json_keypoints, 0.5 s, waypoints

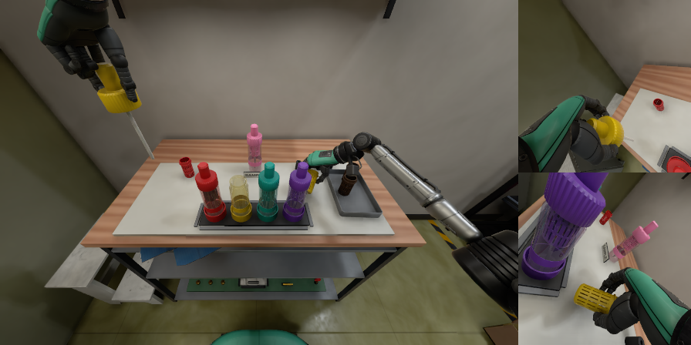R 584 -193 74, 11 4 -99, 42 90 8, 35, tips 15 21 124, 24 72 125, 6 71 125, -10 42 56, -22 41 51. L 463 265 418, 0 -1 -100, -46 -89 1, 50, tips 15 -13 125, 24 -76 125, 7 -79 126, -11 -43 56, -22 -42 51. Base. Head 0 38. Camera 118 0 521, 75 0 -67, 0 -100 0
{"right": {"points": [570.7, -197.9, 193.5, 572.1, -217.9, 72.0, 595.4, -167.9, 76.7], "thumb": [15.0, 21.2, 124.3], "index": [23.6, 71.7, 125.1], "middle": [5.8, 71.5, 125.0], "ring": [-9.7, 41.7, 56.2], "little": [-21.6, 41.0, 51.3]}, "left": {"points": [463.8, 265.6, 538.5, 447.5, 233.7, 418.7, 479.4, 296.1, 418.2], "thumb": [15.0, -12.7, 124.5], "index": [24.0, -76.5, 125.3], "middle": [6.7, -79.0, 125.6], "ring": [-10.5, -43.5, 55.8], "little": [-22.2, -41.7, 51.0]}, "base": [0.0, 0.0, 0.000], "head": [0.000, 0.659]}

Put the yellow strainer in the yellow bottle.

{"right": {"points": [536.5, -182.0, 196.8, 585.5, -206.7, 88.2, 597.5, -168.0, 92.4], "thumb": [16.8, 39.0, 120.4], "index": [22.5, 61.9, 123.1], "middle": [6.3, 64.6, 122.8], "ring": [-10.7, 43.6, 55.4], "little": [-21.3, 41.1, 51.3]}, "left": {"points": [463.6, 265.5, 538.6, 450.7, 240.2, 418.8, 475.9, 289.4, 418.5], "thumb": [18.6, -57.6, 110.6], "index": [21.4, -52.7, 119.3], "middle": [6.0, -55.0, 117.8], "ring": [-10.7, -43.7, 55.5], "little": [-21.6, -41.3, 51.6]}}
